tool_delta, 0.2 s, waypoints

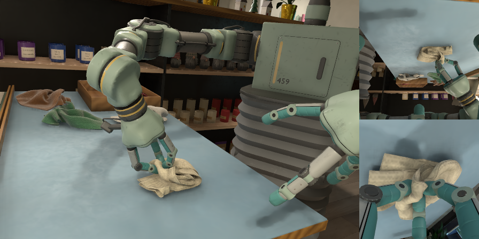R -14 279 570, 40 86 31, 68 -51 53, 7, tips 0 -14 145, 8 6 145, -9 5 144. L 198 167 394, -34 77 54, -53 32 -79, 142, tips 0 82 147, 71 -41 147, -71 -41 147. Base. Camera 320, 3 28 96, 99 -10 0

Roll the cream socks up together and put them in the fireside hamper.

R500498501500500500493t500509496i492494495m509495496 L500500500
